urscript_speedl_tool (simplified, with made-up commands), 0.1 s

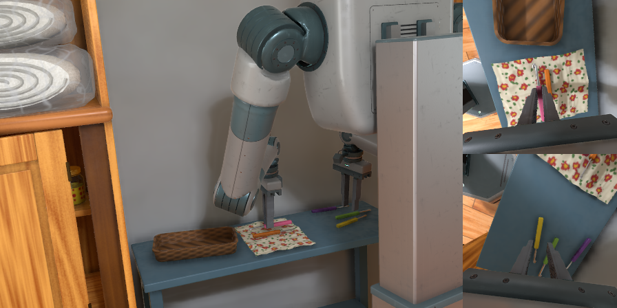R 363 582 1636, -4 99 12, -57 -12 81, 34. L 76 593 1549, -3 100 8, -26 -9 96, 13. Base. Camera 650, -2 22 97, 100 8 0

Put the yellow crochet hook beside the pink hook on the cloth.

right: speedl(in_tool([0.001, -0.003, 0.046, 0.21, 0.08, 0.00]), a=5)
right: rq_move(188)
left: speedl(in_tool([-0.001, -0.003, 0.060, 0.19, 0.03, 0.00]), a=5)
left: rq_move(255)
set_base([0.000, 0.000, 0.00])
